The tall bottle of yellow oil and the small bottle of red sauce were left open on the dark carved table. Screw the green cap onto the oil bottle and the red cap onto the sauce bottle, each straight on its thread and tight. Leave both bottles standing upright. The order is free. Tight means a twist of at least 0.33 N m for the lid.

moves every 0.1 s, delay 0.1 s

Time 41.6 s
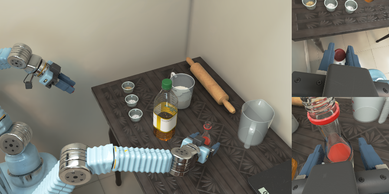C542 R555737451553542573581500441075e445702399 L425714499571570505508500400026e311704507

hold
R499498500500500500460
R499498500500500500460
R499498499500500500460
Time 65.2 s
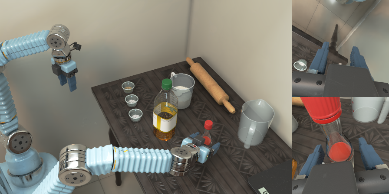C542 R555737451553543573581499441076e444702398 L419717505500600500424500565048e346692507

R498498498
R494496493
R488492486
R480485475
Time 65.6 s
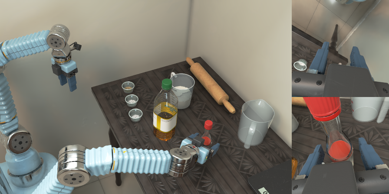C542 R554737450554542573581499441076e444701397 L419717505500600500424500565048e346692507

R474477466
R471472460
R472471462
R476475468
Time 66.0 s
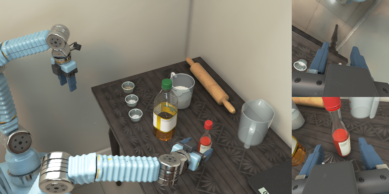C542 R544728436554542573581499441076e434697387 L419717505500600500424500565048e346692507

R482480477500500501500
R490488488
R496493495
hold
